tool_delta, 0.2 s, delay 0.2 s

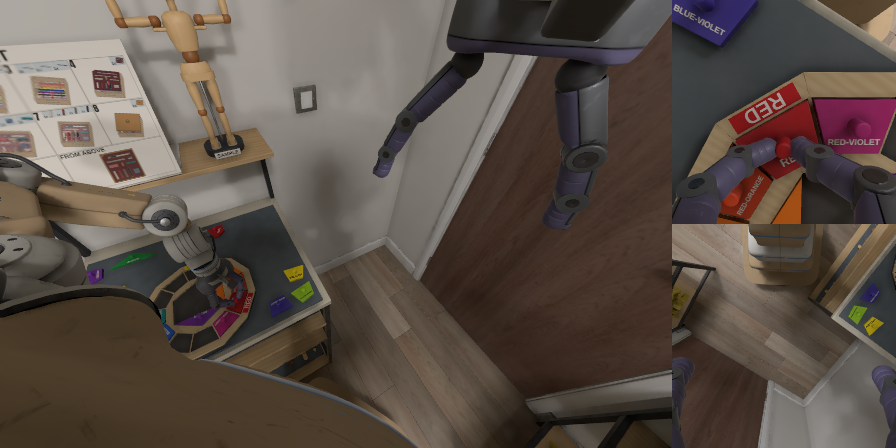R 112 121 164, 0 100 0, -88 0 48, 126, tips 0 -74 146, 0 74 147. L -287 604 287, 12 99 -6, -48 0 -87, 7, tips 0 12 146, 0 -12 147. Base. Camera 651, 0 72 69, 100 0 0

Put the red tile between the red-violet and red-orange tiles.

R500500500500500500500 L500500503500500500493t500490495i500516493 B500500500
